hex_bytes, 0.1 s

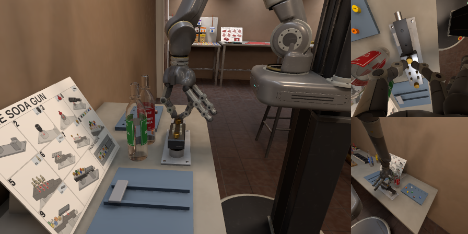R 17 318 799, 0 100 0, 94 0 -35, 7, tips 0 -16 176, 30 125 157, 0 14 178, -30 123 159. Base. Camera 451, 1 39 92, 100 -2 0

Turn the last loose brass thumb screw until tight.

7FD8008197FB7F6564F42800800800800800800800800800800800800800800800
